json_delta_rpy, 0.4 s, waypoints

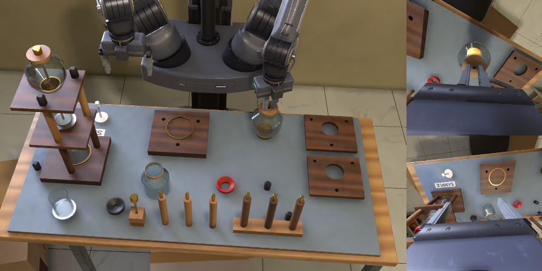R 378 -201 318, 0 0 -100, 0 100 0, 110. L 347 217 160, 0 0 -100, -35 94 0, 18. Base. Camera 1317 86 1280, -60 -5 -80, -7 100 0

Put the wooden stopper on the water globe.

{"right": {"position": {"x": 62.4, "y": 8.2, "z": -16.9}, "rotation": {"roll": 0.0, "pitch": -2.6, "yaw": -1.6}, "grip": 0.64}, "left": {"position": {"x": -13.8, "y": 15.1, "z": 39.2}, "rotation": {"roll": -0.3, "pitch": 0.2, "yaw": 0.0}}, "base": {"forward": -0.1, "left": -0.2, "turn_left": 0.0}}
